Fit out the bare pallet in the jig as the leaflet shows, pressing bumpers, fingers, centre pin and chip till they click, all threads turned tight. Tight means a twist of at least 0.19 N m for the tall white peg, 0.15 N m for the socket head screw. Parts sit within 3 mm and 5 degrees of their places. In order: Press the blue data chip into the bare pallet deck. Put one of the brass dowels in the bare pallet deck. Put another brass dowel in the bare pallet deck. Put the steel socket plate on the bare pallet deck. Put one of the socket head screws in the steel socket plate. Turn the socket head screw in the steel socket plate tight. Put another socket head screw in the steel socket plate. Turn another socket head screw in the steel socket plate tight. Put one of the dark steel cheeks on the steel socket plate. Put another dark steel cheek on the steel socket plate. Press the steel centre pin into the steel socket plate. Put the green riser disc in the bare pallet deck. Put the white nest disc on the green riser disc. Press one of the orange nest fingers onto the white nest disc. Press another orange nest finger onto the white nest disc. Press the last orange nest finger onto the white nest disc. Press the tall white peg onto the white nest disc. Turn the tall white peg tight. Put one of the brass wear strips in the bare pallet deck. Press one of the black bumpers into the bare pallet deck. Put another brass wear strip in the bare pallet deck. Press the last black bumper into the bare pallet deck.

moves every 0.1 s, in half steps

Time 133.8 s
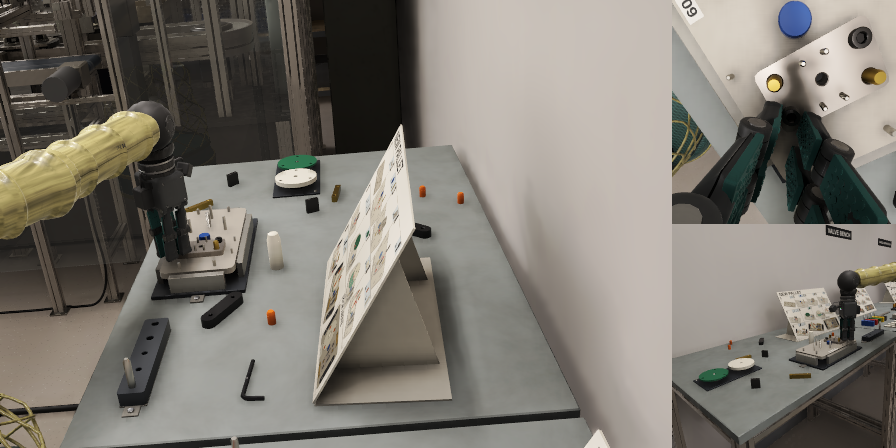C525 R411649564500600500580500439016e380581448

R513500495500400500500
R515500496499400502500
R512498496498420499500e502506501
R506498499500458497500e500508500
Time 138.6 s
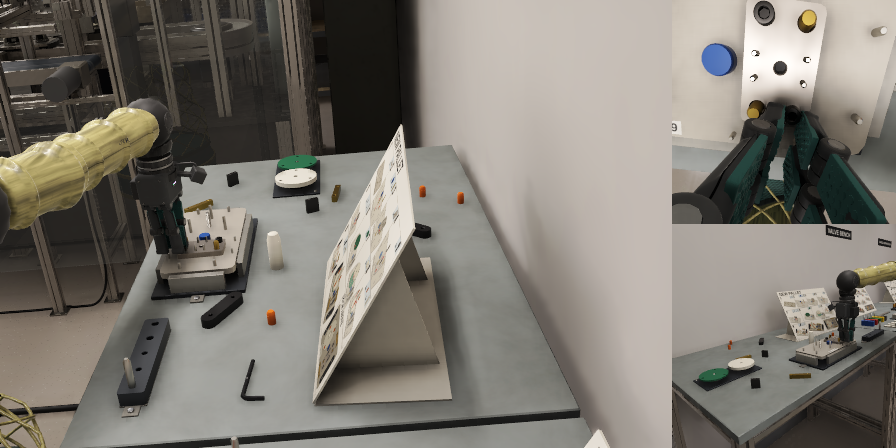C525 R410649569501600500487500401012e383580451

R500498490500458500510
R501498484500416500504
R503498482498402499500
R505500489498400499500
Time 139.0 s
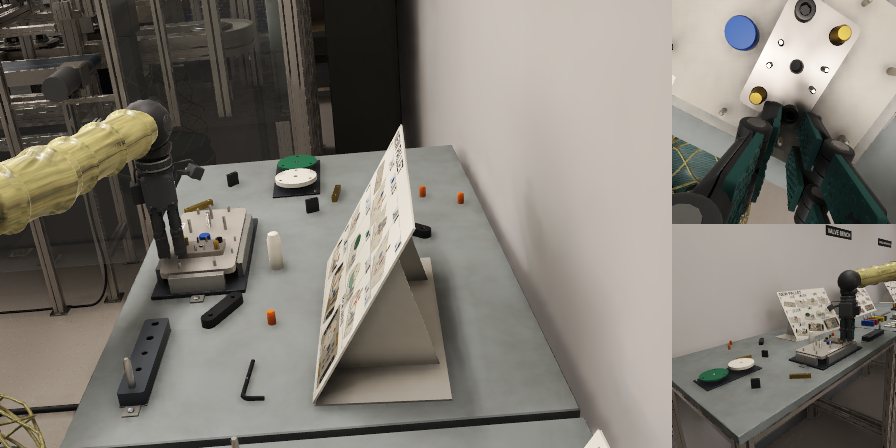C525 R410649566500600501535501406016e381580449

R509500491497400500500e496508492
R510498490497402500500
R511500488498402499500
R513498495501400498500
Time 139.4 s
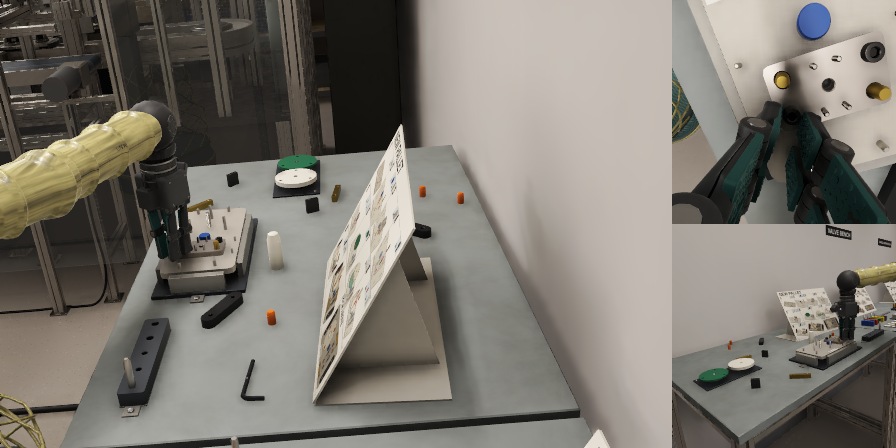C525 R412649563500600500589500455016e380581448

R514500498500400500500
R513500499498420499500
R507500500498460499500
R502498501500488500500
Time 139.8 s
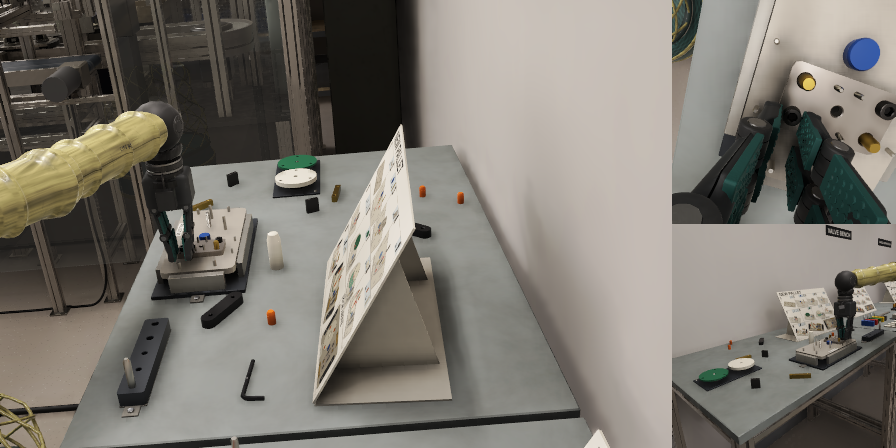C525 R415649563500600500600500509016e380581448

hold
hold
R492498501500542500484e498506496
R486498502500584500500
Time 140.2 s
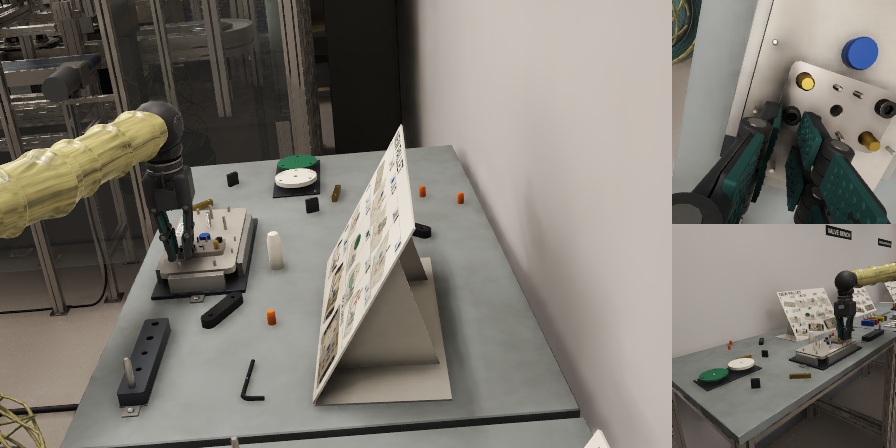C525 R414649563500600500600500498016e380581448

R482500505500600500500
R483500507500600500500
R486500510502600501500
R488500511502598501500e505504506
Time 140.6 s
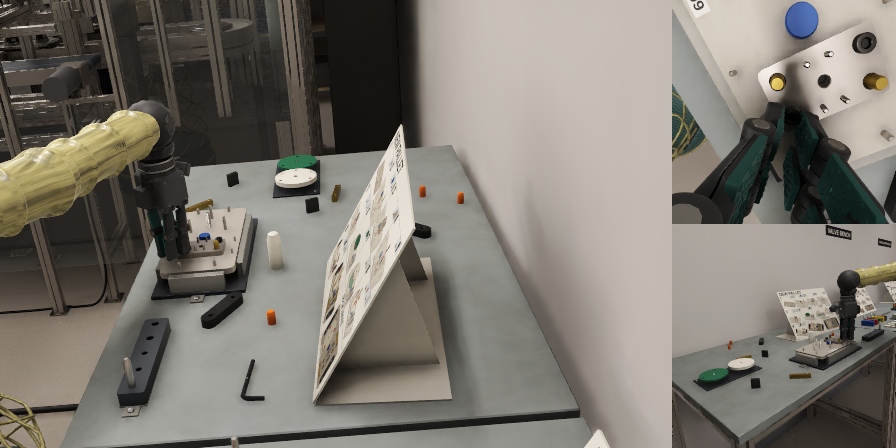C525 R411649564501600500572500430012e380581448

R490500515500598503500
R492500514500600503500
R494500515502600501500
R496500512502580501500
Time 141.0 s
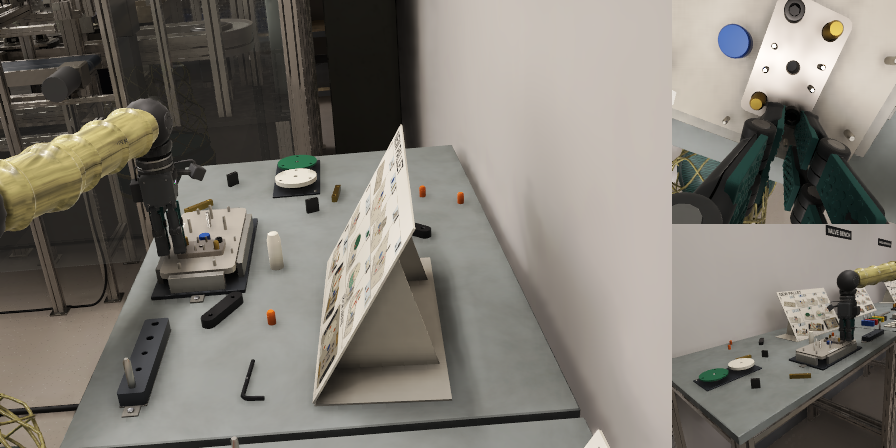C525 R410649568500600500505500400012e383580451

R498500506502542501500
hold
hold
R499500492500458500510
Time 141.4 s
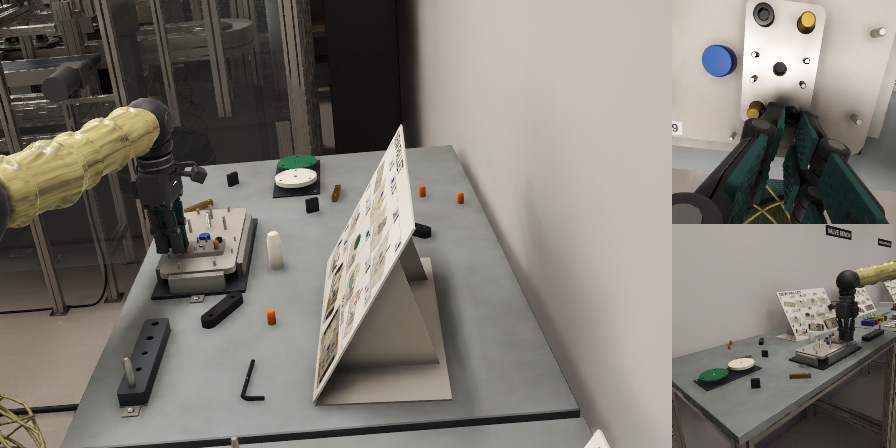C525 R410649569500600500487500401012e383579451

R499500484498416499504e489510488
R503500482498402499500e489516488
R505498486500400500500
R508500489499398502500
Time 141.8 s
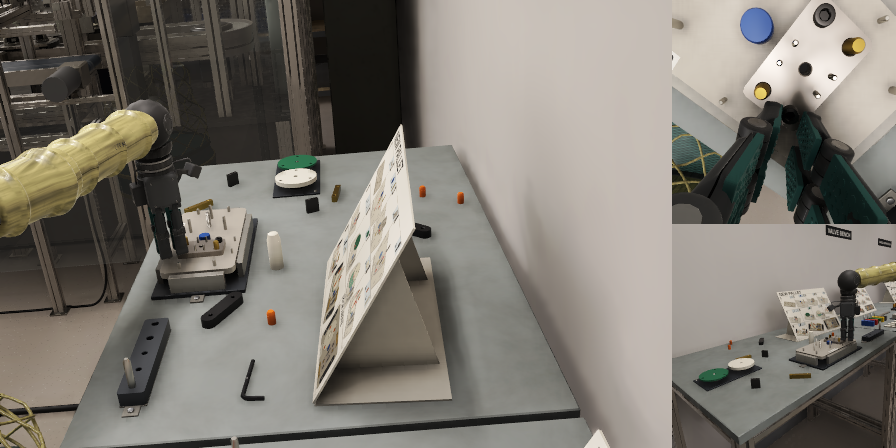C525 R410649565500600501551501414016e381581448

R511500491498398499500
R513500492498400499500
R513500492498402499500
R513498495498402499500
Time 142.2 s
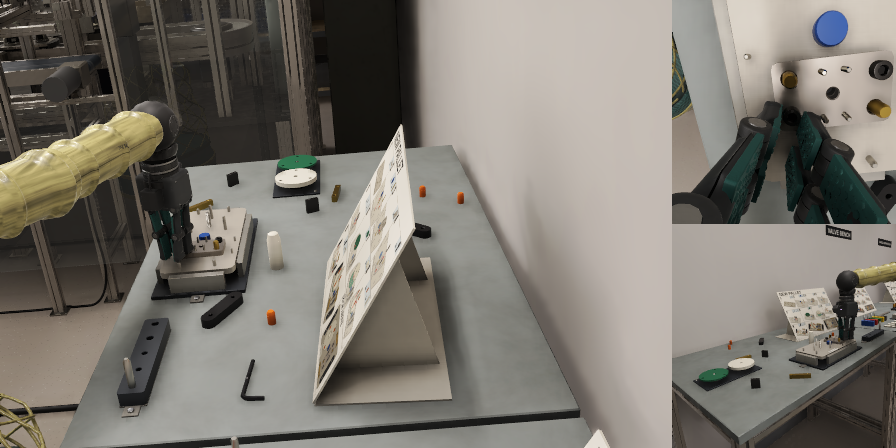C525 R413649563500600500596500473016e380581448

R513498499500420500500e502506501
R507498500500458500500
hold
R499498502
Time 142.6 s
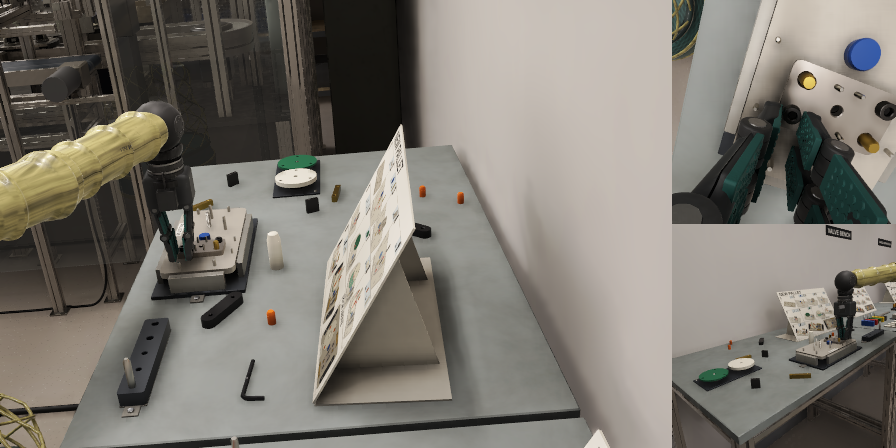C525 R415649563500600500600500510016e380582448

hold
hold
R492500501500542500484
R486500502500584500500
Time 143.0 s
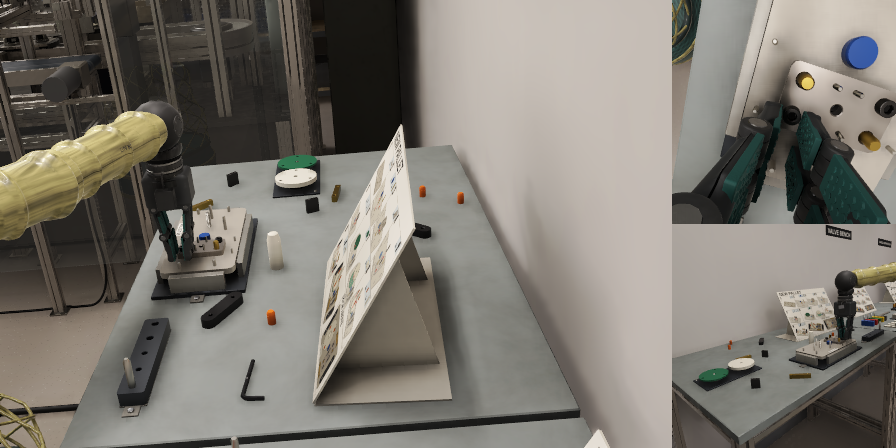C525 R414649563500600500600500497013e380582448

R484498506500598500500
R484498509500598500500
R486498510502600501500
R489498512502598501500e505500506
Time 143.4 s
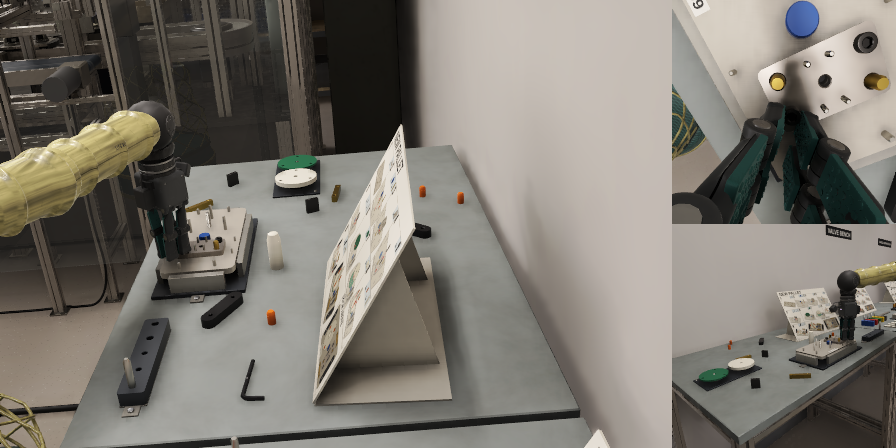C525 R411649564500600500572500430012e381581448

R490498515502598501500e509502511
R494498515502600501500e509498509
R496498517502600501500e511496512
R496498512502582501500
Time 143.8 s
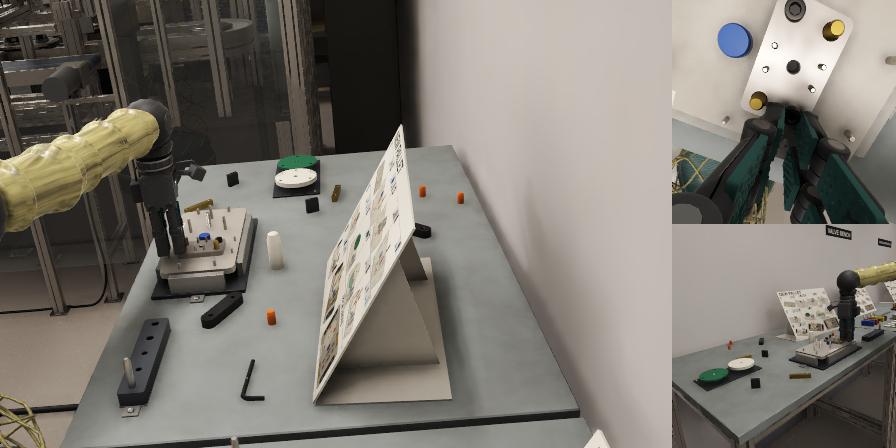C525 R410649568500600500506500400012e383580451

R498498506503542500500
hold
R498498499500500500500
hold
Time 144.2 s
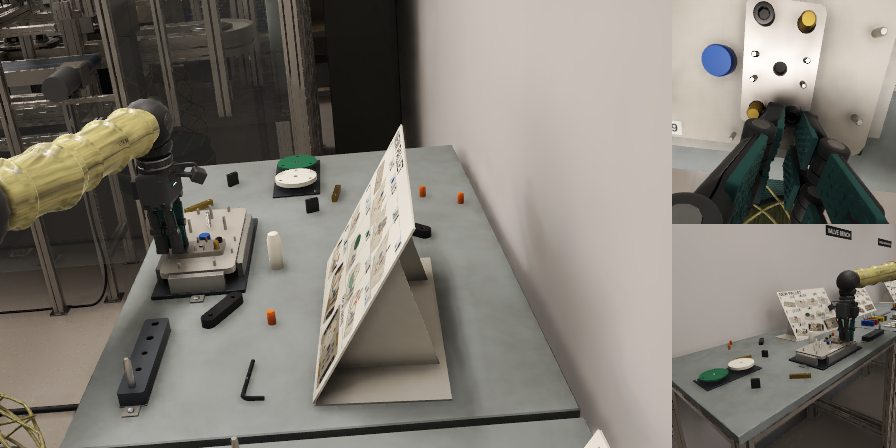C525 R410649569500600501487501401012e383580451

R499498494498482499510
R499498487498442499504
R501498484498412499500
R503500485500402500500
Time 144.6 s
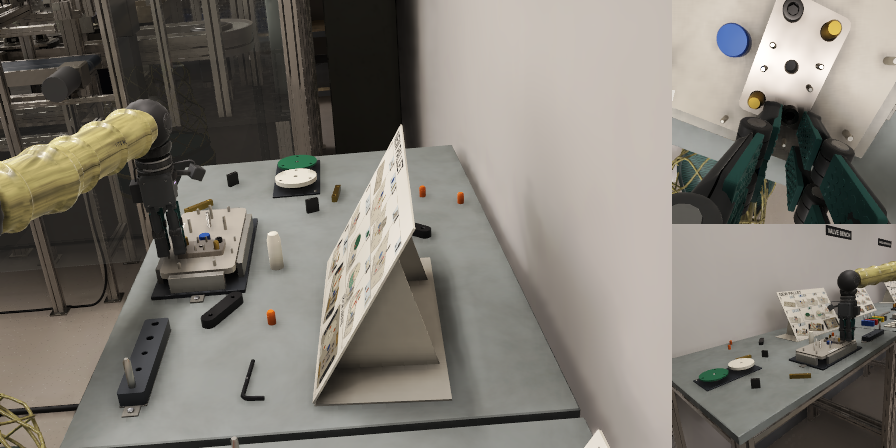C525 R410649566501600501524500403016e382580449

R505500489497400500500
R509498491498400499500e497508498
R512498494498400499500
R512500489500402500500
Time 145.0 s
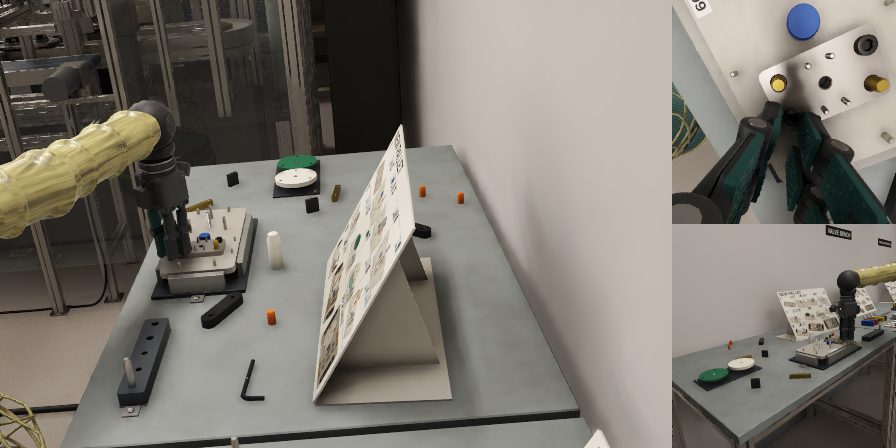C525 R412649564500600500584500446016e380581448

R515500493500400500500
R515500496498404499500
R510498500498434499500
R503498502500474500500
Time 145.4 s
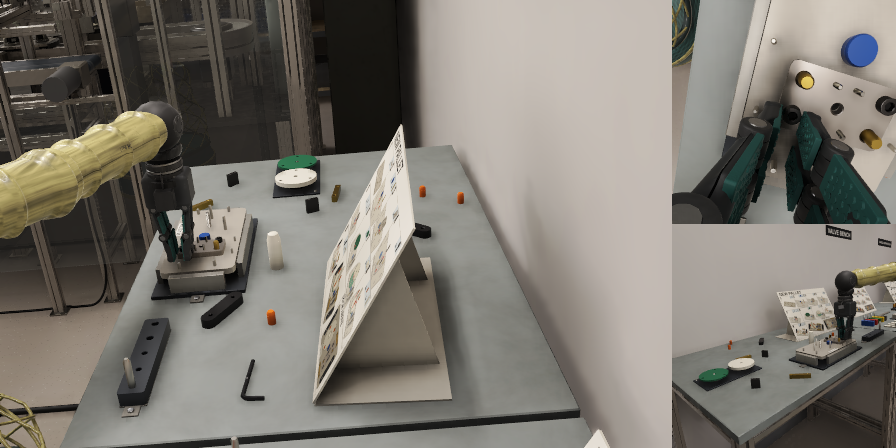C525 R415649563499600500600501507016e380581448

hold
hold
R492500501500542500484
R486498502500582500500e498508496
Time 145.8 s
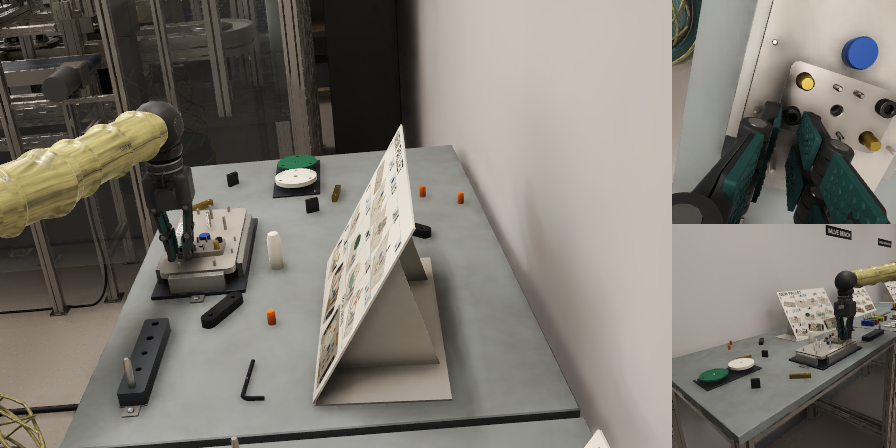C525 R414649563499600500600501497015e380581448

R485498504500598500500
R485498507500600500500
R486498510500600500500
R488498514500600500500
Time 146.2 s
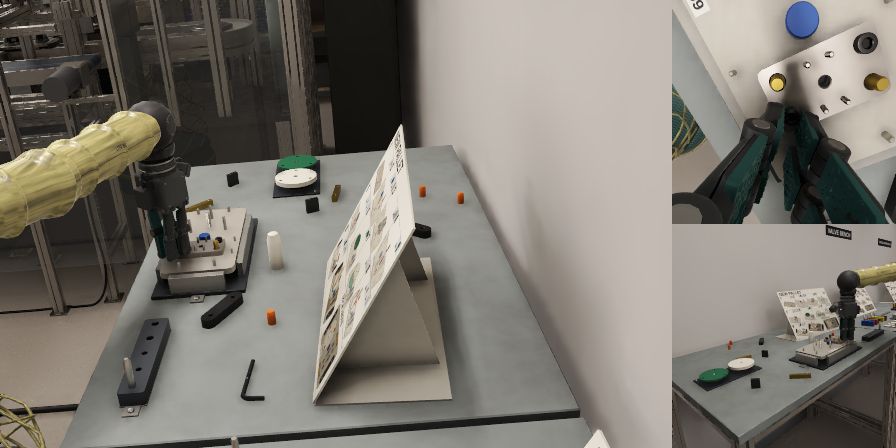C525 R411649564500600500572500430012e381581448

R490498515502598501500
R492498514502598501500e507498507
R494498515502600501500e509502509
R496498512502582501500
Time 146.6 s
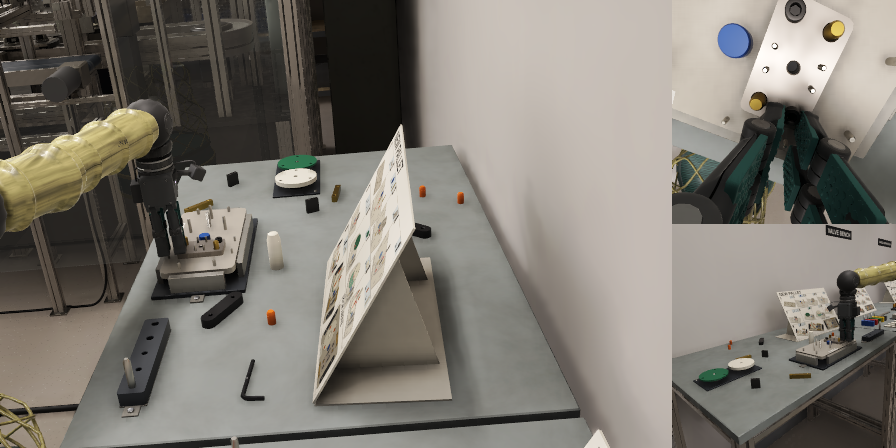C525 R410649567500600500515500401012e383580451

R498498506502542501500
hold
hold
R498498499500500500510
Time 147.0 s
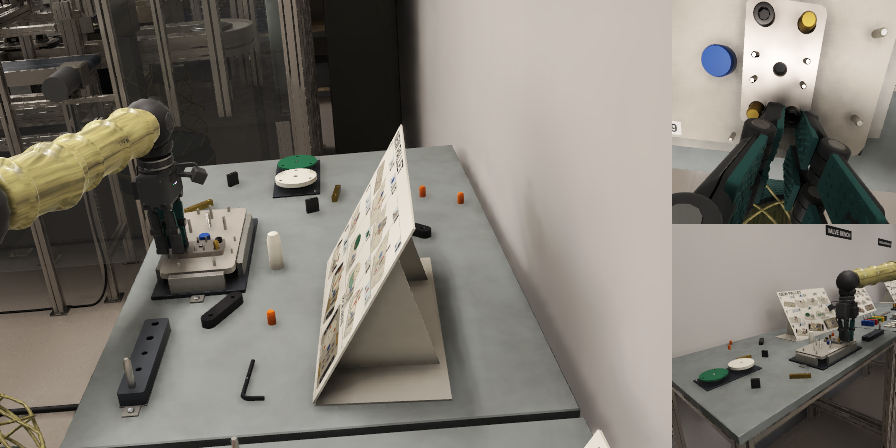C525 R410649569500600500487500401012e383580451

R498498499500500500504
R497498498500496500500
R500498493498462499500
R501498488498424499500
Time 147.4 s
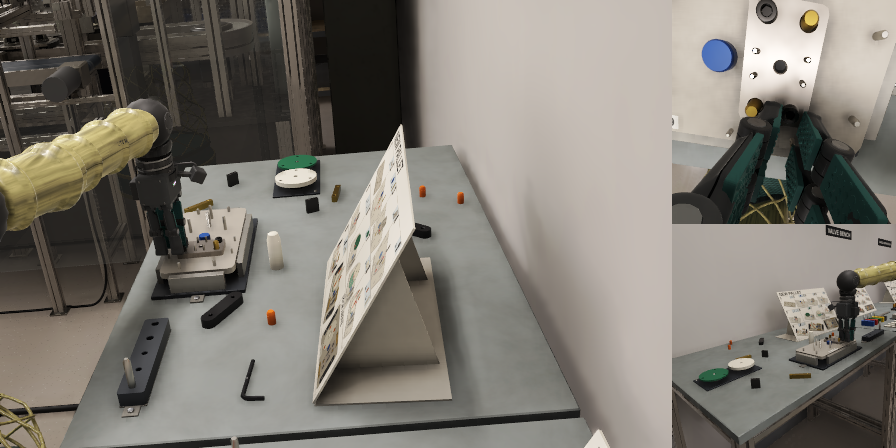C525 R410649568500600500498500400016e383580451

R502498487500404500500
R505500486500400500500
R508500489498400499500e492510490
R511500491498400499500
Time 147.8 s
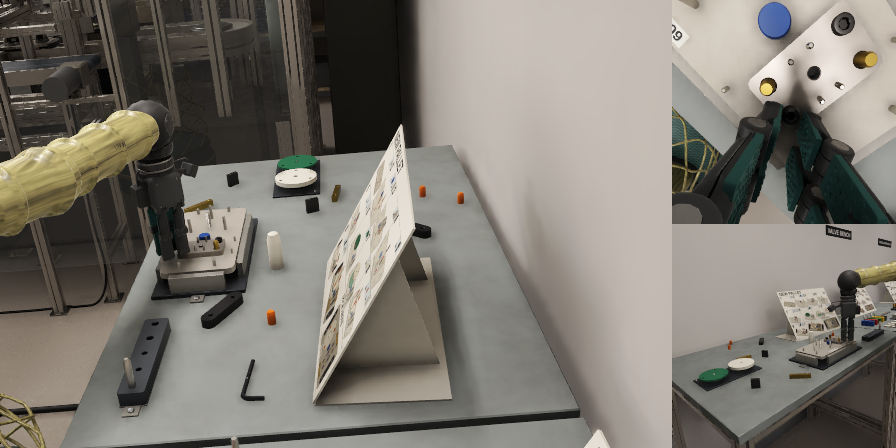C525 R411649565500600500566500425016e381581448

R511500491498402499500
R512498494500402500500
R515500496500400500500
R514500498498416499500
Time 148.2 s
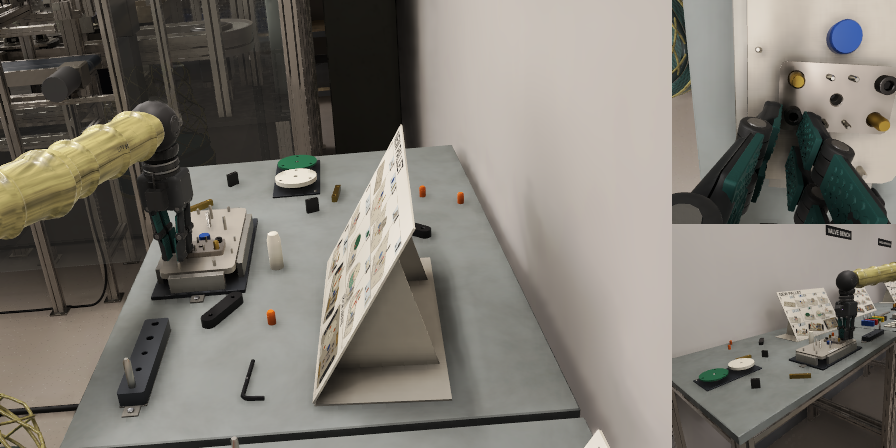C525 R414649563499600501599501489016e380581448

R507498500498454499500
hold
hold
hold
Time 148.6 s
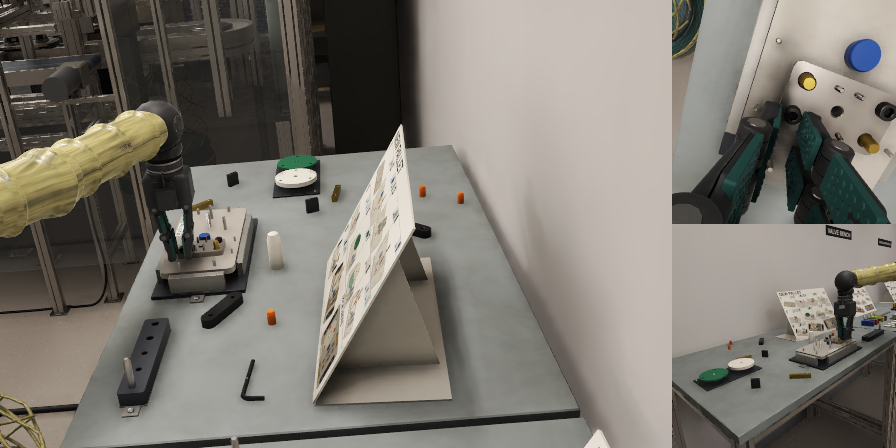C525 R415649563500600500600500510016e380581448

R500500500500500500484
hold
hold
hold
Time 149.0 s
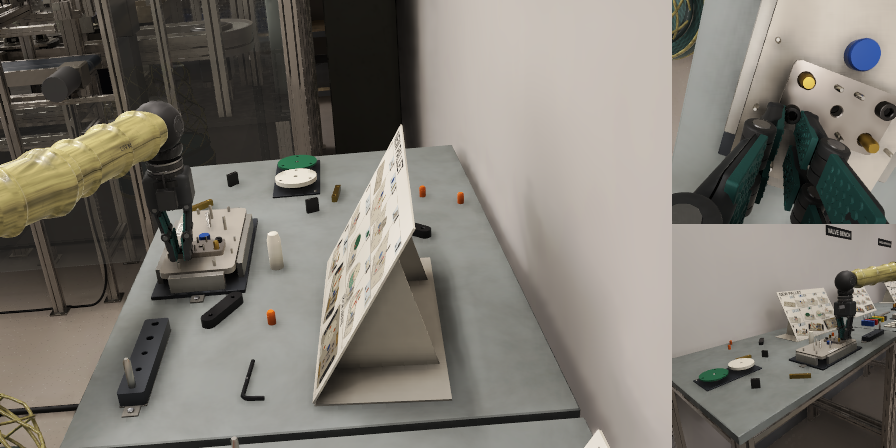C525 R415649563500600500600500510012e380581448

R496498502500516500500
R490498503500552500500e500510497
R485498504500584500500e498506496
R484498506502596501500e498500499
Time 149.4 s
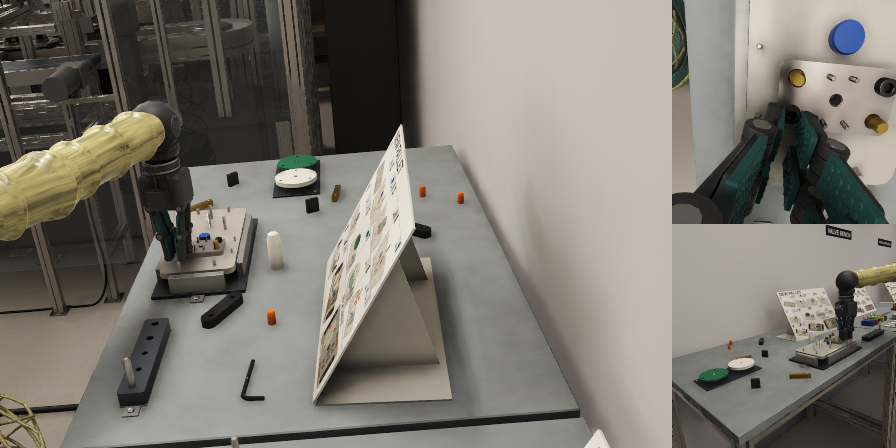C525 R414649563500600500599500484011e380582448

R485498511502598501500e502496501
R488498511502598501500e504496505
R490498515502596501500e507500507
R491498516502596501500
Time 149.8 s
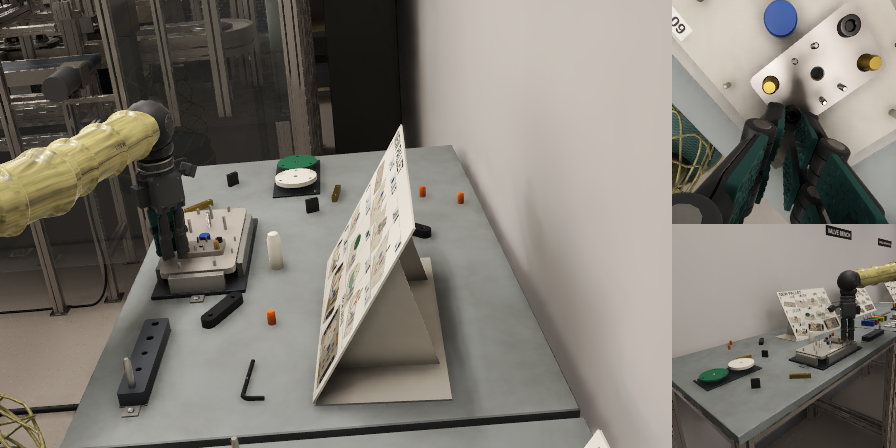C525 R410649565500600500555500417011e381581449

R494498515503596500500
R497498515501596498500
R498498510500568500500
R499498504502530501500
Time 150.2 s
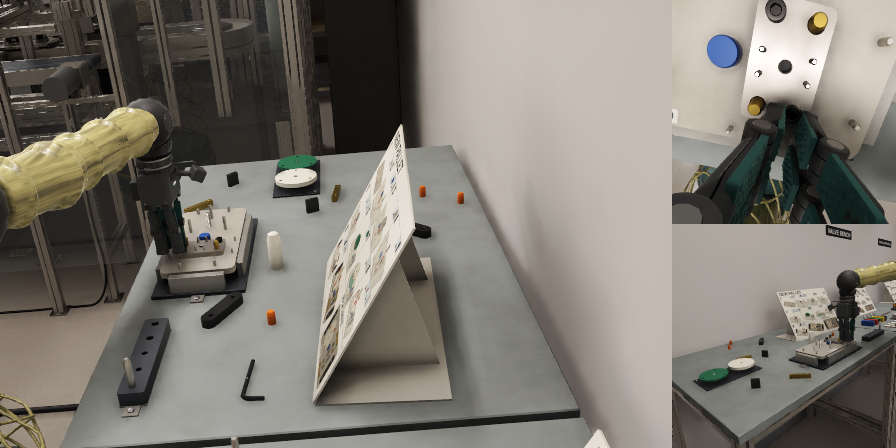C525 R409649568500600500494500400011e383579451

hold
hold
R498498499498500499510
R498498499498500499505
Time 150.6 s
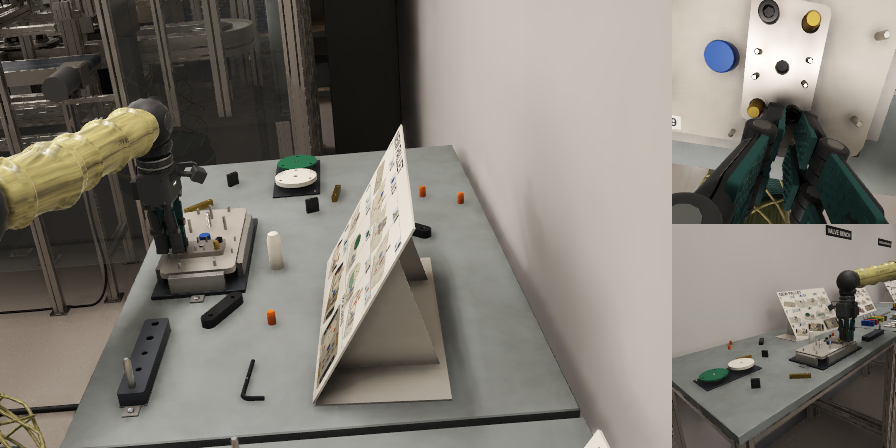C525 R410649568500600501491501400013e383579451

R498500499
hold
R500500497500488500500
R500500493500452500500
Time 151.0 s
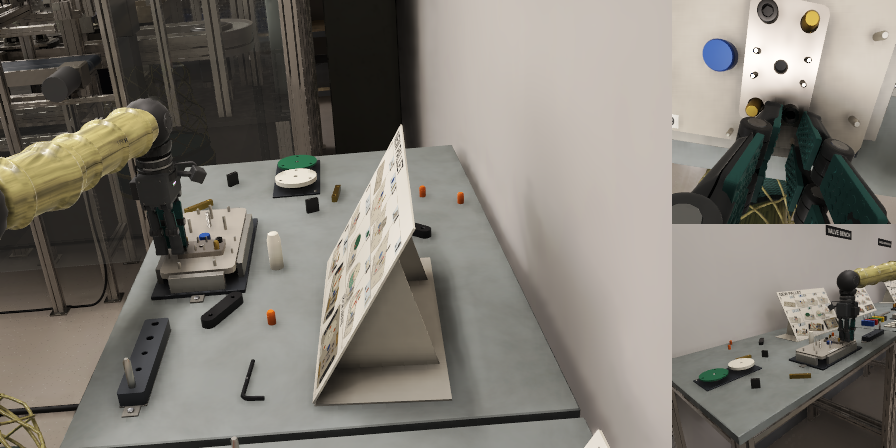C525 R409649568500600500492500400016e383580451

R501500488500418500500e491508491
R505498486498406499500e491512489
R506498487498404499500
R508500489498402499500
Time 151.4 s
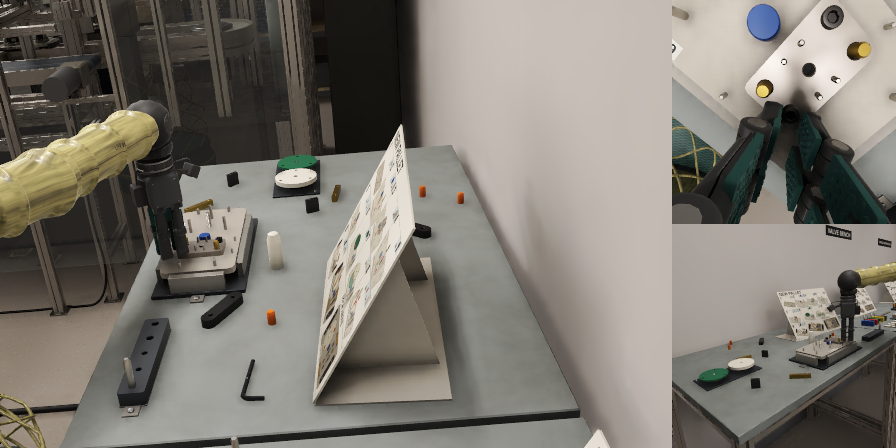C525 R410649565500600500557500418016e381581448

R511500491498402499500
R512498494500404500500
R513498495500404500500
R515500496498404499500e502506501
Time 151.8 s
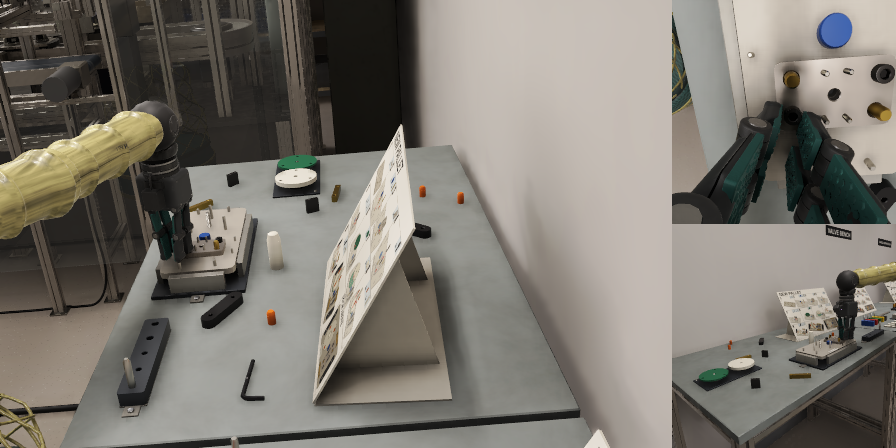C525 R413649563500600501595501468016e380581447

R511500498498428499500
R504500501500466500500
hold
hold
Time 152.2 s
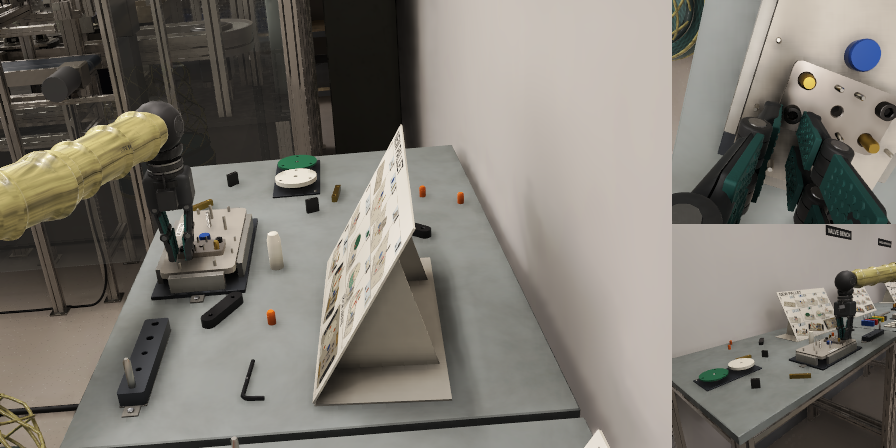C525 R415649563500600501599500510016e380582448

R499500502500502500484
R499500502
hold
hold
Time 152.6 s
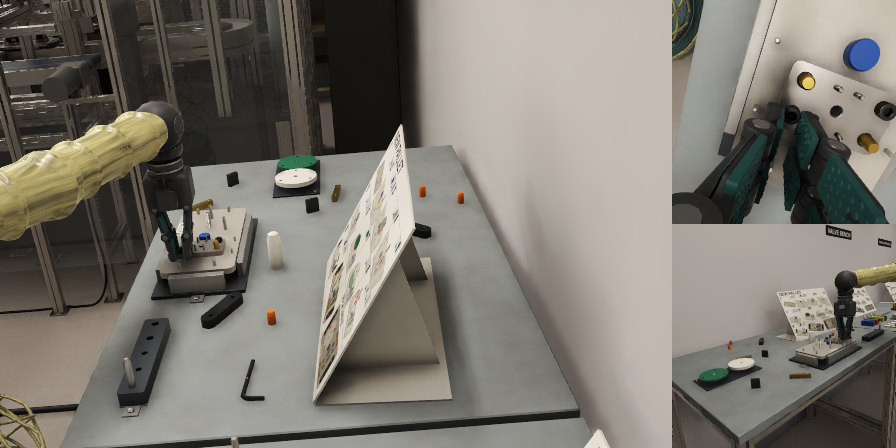C525 R415649563500600501600500509012e380582448

hold
R494498501500524500500
R489498502500564500500
R485498504500590500500
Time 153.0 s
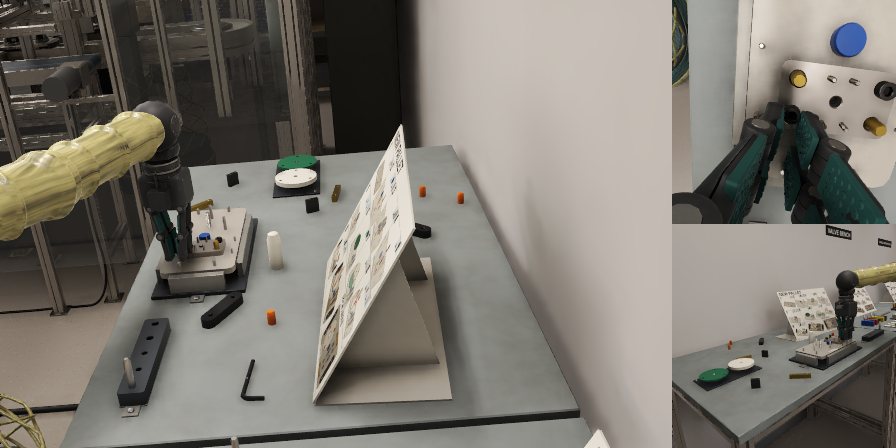C525 R413649563500600500598500479013e380582447

R485500507500598500500
R486500510500598503500
R488500511500598503500e505502503
R488500514502598501500
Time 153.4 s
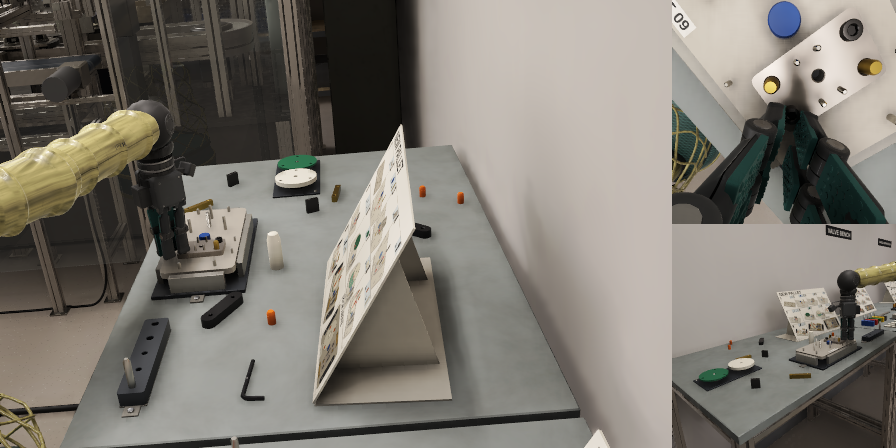C525 R411649565500600500559500419011e381581448

R491500516500598500500
R494500515502598501500
R497500515502592501500
R497500508502558501500
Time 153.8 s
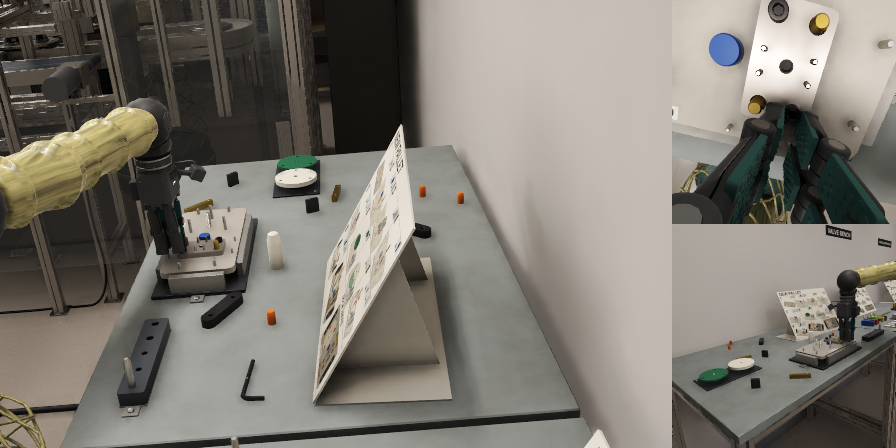C525 R409649568501600500495500400012e383579451

hold
hold
hold
R501500498500500500510
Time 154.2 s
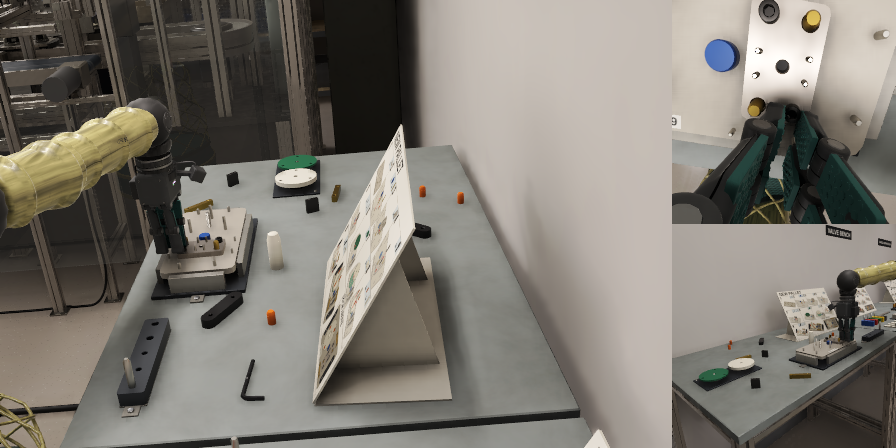C525 R409649568500600501491501400012e383579451

R501500498500500500505
hold
hold
R500500497498478499500
